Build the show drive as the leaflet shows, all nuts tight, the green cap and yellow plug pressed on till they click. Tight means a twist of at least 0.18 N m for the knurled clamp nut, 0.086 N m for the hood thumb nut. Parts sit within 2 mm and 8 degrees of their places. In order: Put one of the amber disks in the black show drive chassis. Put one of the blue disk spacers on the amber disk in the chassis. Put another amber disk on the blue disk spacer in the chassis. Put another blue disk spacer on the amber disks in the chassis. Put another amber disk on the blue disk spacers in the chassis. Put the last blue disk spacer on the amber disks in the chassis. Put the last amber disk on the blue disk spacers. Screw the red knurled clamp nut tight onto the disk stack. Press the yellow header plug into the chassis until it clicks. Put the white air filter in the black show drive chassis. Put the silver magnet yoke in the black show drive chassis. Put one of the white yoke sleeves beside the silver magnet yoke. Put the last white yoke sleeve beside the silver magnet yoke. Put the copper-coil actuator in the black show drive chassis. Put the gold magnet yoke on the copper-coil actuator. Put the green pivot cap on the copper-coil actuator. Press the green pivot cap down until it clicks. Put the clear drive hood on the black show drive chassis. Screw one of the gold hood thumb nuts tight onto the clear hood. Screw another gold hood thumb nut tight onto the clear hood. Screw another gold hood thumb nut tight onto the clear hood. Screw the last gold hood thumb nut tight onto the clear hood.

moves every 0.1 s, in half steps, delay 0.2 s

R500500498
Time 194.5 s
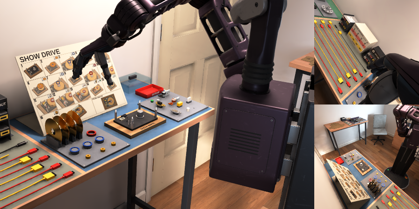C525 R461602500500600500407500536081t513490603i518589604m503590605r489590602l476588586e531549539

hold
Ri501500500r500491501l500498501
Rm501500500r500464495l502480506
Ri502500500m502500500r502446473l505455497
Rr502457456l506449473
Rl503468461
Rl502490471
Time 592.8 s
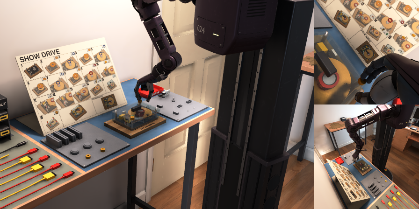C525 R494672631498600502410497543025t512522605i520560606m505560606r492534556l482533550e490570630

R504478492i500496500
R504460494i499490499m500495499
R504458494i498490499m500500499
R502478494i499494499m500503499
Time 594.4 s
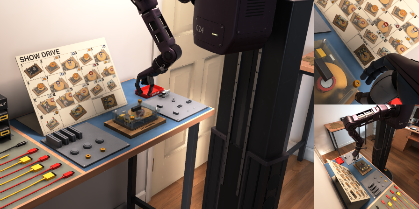C525 R495666630500600500410500544022t512522605i520557605m505557606r492534556l482533550e487564631

B532514441
B536516432
B537517429
B538517428
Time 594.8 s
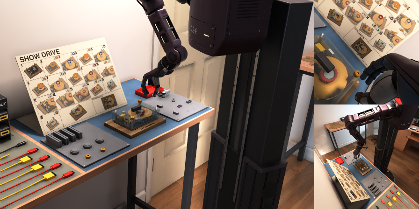C525 R502666629500600500416500554022t512522605i520557605m505557606r492534556l482533550e494564631

B536516431
B531514441
B524511454
B517508468
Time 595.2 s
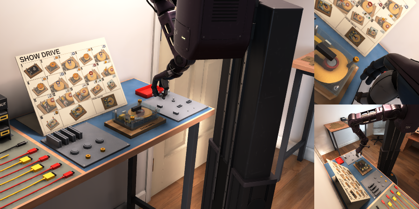C525 R511666625500600500429500571022t512522605i520557605m505557606r492534556l482533550e504564628

B508504484
hold
hold
hold
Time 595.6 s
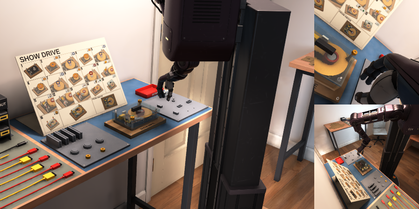C525 R515666622500600500437500577022t512522605i520557605m505557606r492534556l482533550e509564627

hold
hold
hold
hold
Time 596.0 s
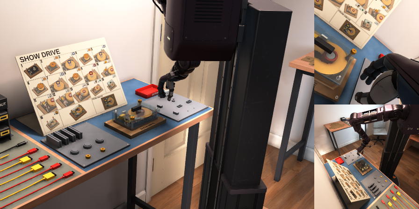C525 R516666623500600500436500577022t512522605i520557605m505557606r492534556l482533550e509564627

hold
R486500482500470500500
R472502464500440500500
R466502454500422500500
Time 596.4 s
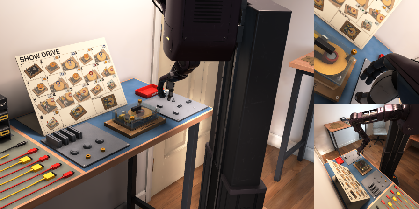C525 R515666622500600500436500577022t512522605i520557605m505557606r492534556l482533550e509564627

R466502454500420500500
R464502454500418500500
R464502454500418500500
R464502454500418500500
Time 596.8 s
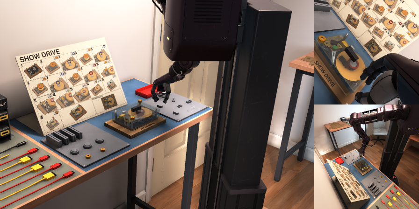C525 R510666615500600500408500539022t512522605i520557605m505557606r492534556l482533550e509564627

R462502454500418500500
R462502454500418500500
R462502454500418500500
R464502452498418500500
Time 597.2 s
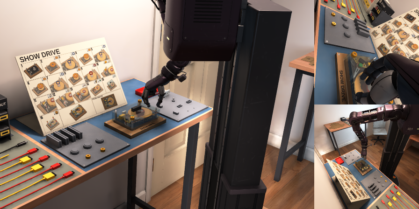C525 R503667606500600500401500483022t512522605i520557605m505557606r492534556l482533550e507562627

R464502452498418500500
R466502454498420498500
R468502454500424498500
R472502460500432500500
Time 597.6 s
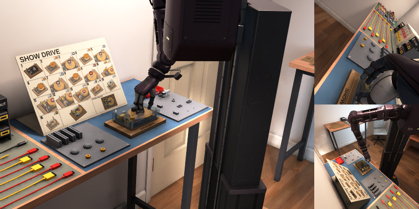C525 R494668596499600500432499427022t512522605i520557605m505557606r492534556l482533550e504559627

R476502464500440500500
R478502468500444500500
R478502468500444500500e476512494
R476502468500444500500e464516490
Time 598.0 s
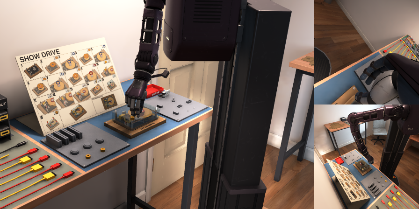C525 R489668589500600500468499405022t512522605i520557605m505557606r492534556l482533550e502560627

R472500466500438498500e460518488
R468502460500430498500
R468504458502422498500
R464502456502418500500
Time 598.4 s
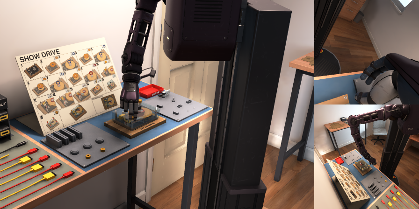C525 R484668583499600499506499400022t512522605i520557605m505557606r492534556l482533550e496563625

R464502456502418500500
R464502454500418500500
R464504452500416500500
R466504452500418500500
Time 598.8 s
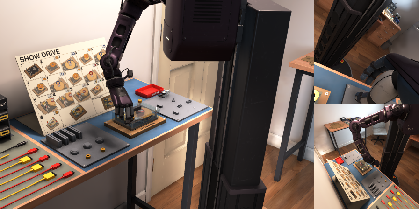C525 R478669574500600499558500418022t512522605i520557605m505557606r492534556l482533550e485570619

R466502454500418500500e424526436
R466502454500418500500
R466502454502418500500e426516422
R466506452502418500500e430514416
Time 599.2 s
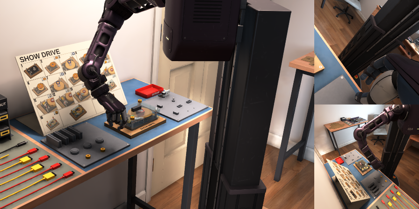C525 R470670565500600499593499464022t512522605i520557605m505557606r492534556l482533550e470577608

R468512456500424500500e442516416
R478526470500448500500
R490538486500476502500
R500530496
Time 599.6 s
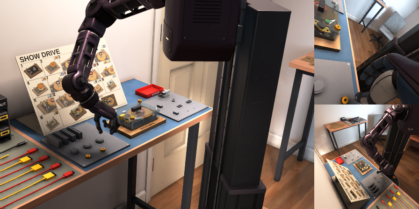C525 R463671556501600500598500520022t512522605i520557605m505557606r492534556l482533550e456580591

R504512498500498500500
hold
R502500498
hold
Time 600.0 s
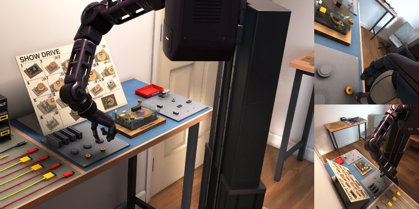C525 R462677555500600500595500531022t512522605i520557605m505557606r492534556l482533550e454584586

R500508500
R498526506
R498538508
R498536504
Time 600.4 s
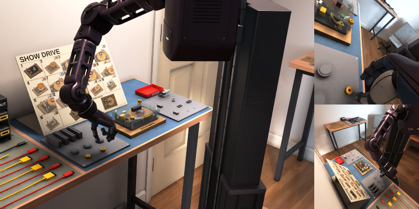C525 R462677555500600500595500531022t512522605i520557605m505557606r492534556l482533550e454584586

R498530502
R500526500
R502520498
R502510498
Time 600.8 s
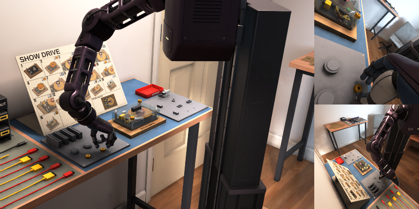C525 R461684556501600500595500531022t512522605i520557605m505557606r492534556l482533550e456589583

hold
hold
hold
hold
hold
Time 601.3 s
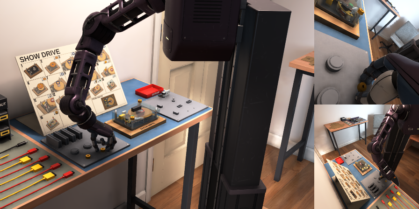C525 R461687556500600500595500531022t512522605i520557605m505557606r492534556l482533550e456591581

R502498500
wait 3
Rt500506500i500494500m500494500
R502500498
Rt500506500i500494500m500494500
Rt500506500i500494500m500494500
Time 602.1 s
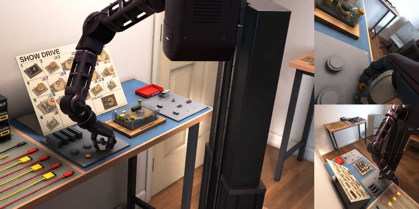C525 R461687556500600500595500531017t512525605i520554606m505554606r492534556l482533550e456591582

Rt500501500i500494500m500499500
Rt500503499i499498499m500498499
Rt501509497i499498498m500496497r500500499
Rt501512496i499497498m500495497r500500497l500500498
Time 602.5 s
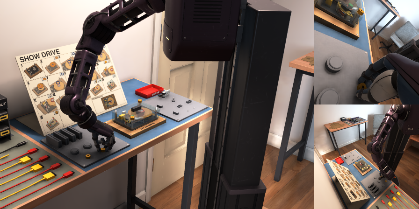C525 R462687556500600500595500531011t512526606i521549606m505551606r492534556l482533550e456591582

Rm500495498
Ri499495499
Rt501509497r500500498l501500498
Rr500500498
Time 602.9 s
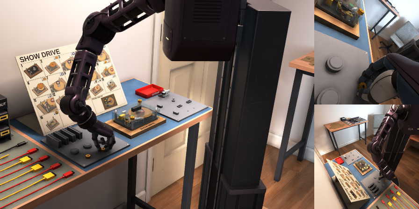C525 R461687556500600500595500531009t513529604i520550606m505551606r492533553l482533548e456591582

hold
Rr500500498l500500498
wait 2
R502484498r500501498l500501499
R502468498
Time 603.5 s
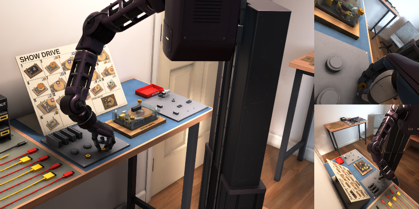C525 R461687556500600500595500531009t513528604i520549606m505550606r492533550l482533545e456591582

R500448498
R504436502
R516428520500494500500
R534434542500488500500t500510497m500494497r499501499l500501499
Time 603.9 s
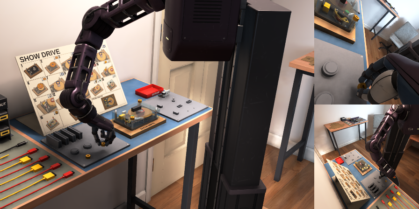C525 R461680556500600500595500531009t513528604i520549606m505550606r492534548l482534544e455587584

R550458566500480500500t501511497i499494498
R562482580500476500500t501513496m500493497
R568496586500476498500r500501499
R568500586502476498500e540478552
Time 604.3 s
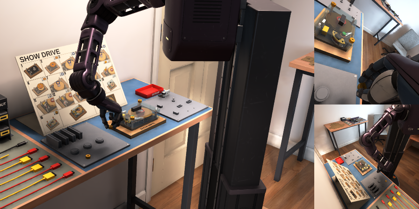C525 R470669569500600499591501542009t513528605i521549606m505550605r491535548l482535543e460577599

R566500586502474498500
R566498586502474500500
R566498586500474500500e568488554
R568500588500474498500e578486556
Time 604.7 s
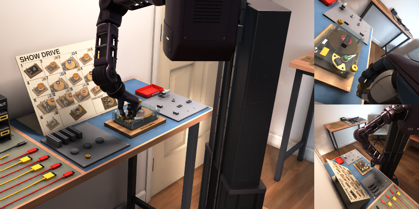C525 R483669586500600500582500558008t513528604i521549606m506550605r492536547l482535543e469573609

R568498586500474498500e584486552
R566498586502476500500e578480544
R562498582502476500500e574476538
R556498576500478500500e562476528
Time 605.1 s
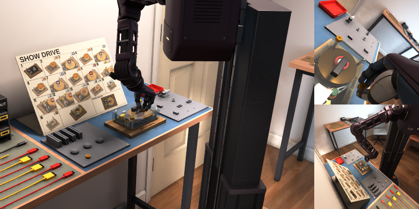C525 R495669602501600499572500570008t513528604i521549606m506550605r492536547l482535543e481571618

R544504558500482500500e540486516
R528512538500488500500e520498506
R512510516
R502504504502498500500
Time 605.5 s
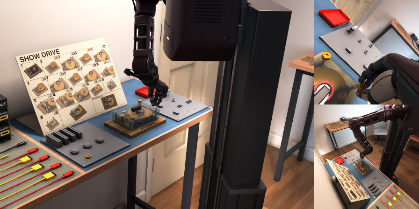C525 R506670616501600500561500579008t513528604i521549606m506550605r492536547l482535543e493566623

hold
hold
hold
hold
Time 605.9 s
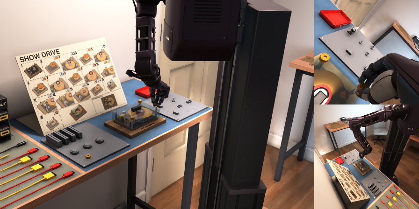C525 R507671618501600500560499580008t513528604i521549606m506550605r492536547l482535543e494567623

hold
hold
R498500496i498493497
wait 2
Rt501509497i499496498m499495498
hold
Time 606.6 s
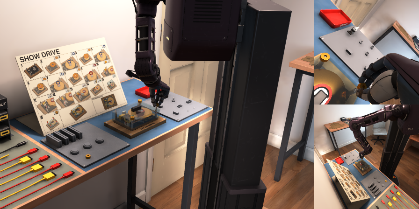C525 R507671618501600500560499580008t513528605i520549605m506550605r492536547l482535543e494567623

R500502498
R498508498500500498500i499495499
R498512496
R498512496
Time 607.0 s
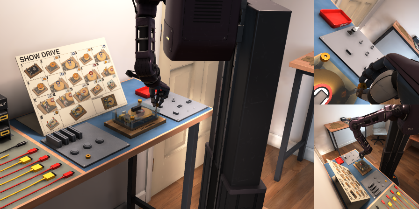C525 R507671618501600500560499580009t513528604i520549605m505550605r492536547l482535543e493568623

R498508498
hold
R500500498
hold
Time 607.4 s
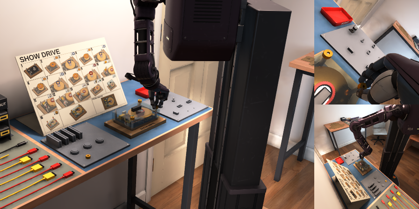C525 R506673617502600500560499580009t513528604i520549605m505550605r492536547l482535543e492570622

hold
R500500498500518500500t500508498
R500500498500540500500m501496498r500500501
R500500500500576500500i499496498
R502500500500608500500m500496499l500500501
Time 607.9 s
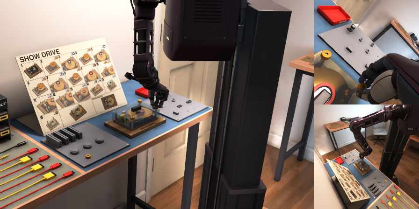C525 R506673617502600500566499575009t512528604i520549605m505550605r492536547l482535543e492569622

R502498498500624500500i499497499
R502498498500626500500
R502500498500630500500t502511497i499496499m500495498
R502500496500628500500r500500499l500500499
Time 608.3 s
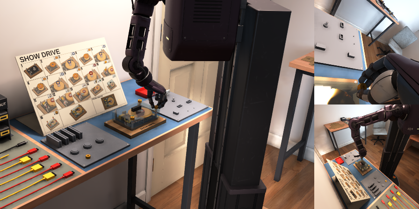C525 R506673618502600499600498501009t511527605i520549605m505550606r492536548l482535544e494566624

R502498496500626502500
R502498496500628502500r500501499
R502500496498628502500
R500500496498628500500
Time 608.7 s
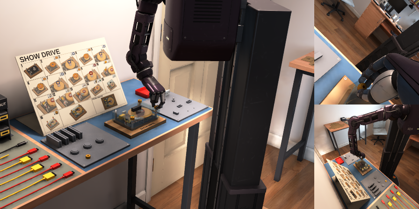C525 R507673618500600499564499423009t511528605i520548605m505550606r492536547l481535543e498565625

R500498494500626500500
R500498494500626502500
R500500494500628502500
R498500494500630502500
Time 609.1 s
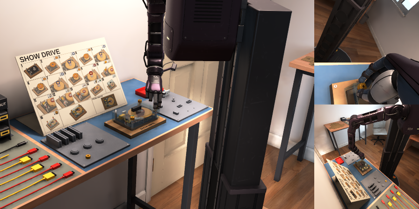C525 R507673618498600499481499402009t512528605i520549605m505550606r492536547l481535543e503566626

R498500494500628502500t503510497e512512498
R498500496500628502500
R496500496500630500500
R496500496500630500500
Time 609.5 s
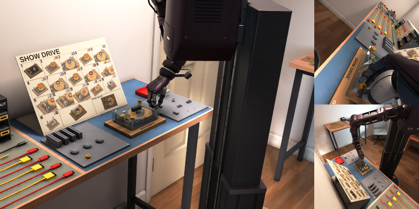C525 R507673617498600501412499453009t512528605i520549605m505550606r492536547l481535543e506567626

R496500496500628500500
R498500498502618500500
R498498496502578500500
R500500496500534500500
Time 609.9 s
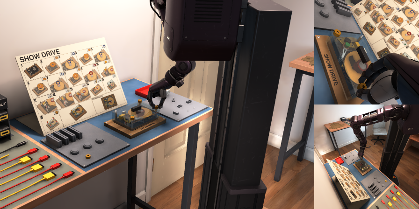C525 R507673617500600502408499538009t513528605i520549605m505550606r492536547l481535543e508570625

R500500498t502509498
Rt502507498i499497499m500496498r500499501
Rl501500501
Rt501504499i499498499m500498499
